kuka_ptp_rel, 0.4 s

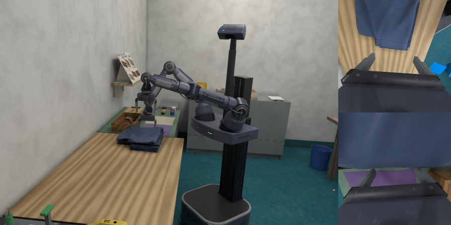R joints 27 40 1 100 -14 29 -68, 466 -349 39, 13 16 -98, 79 -62 0, 110. L joints -32 82 44 6 -60 105 -95, 599 -119 263, 0 0 -100, -79 62 0, 110. Torso joints 554. Base. Camera 1374 1363 716, -52 -81 -26, -84 53 4

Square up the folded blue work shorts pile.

R: PTP_REL {A1 -1.36, A2 0.46, A3 -0.31, A4 -0.32, A5 -0.08, A6 0.01, A7 1.22}
